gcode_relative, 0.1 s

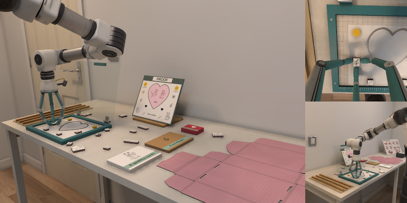R 397 -204 22, 0 0 -100, -97 -22 0, 21, tips 0 -17 200, 16 10 200, -13 8 200. Base. Camera -866 -535 394, 97 -10 -23, -11 -99 -4

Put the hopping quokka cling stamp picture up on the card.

G91 G1 X0.0 Y0.0 Z0.0 A0.0 B0.0 C0.0 S29.5
M100 (middle) -1.2 0.7 0.0
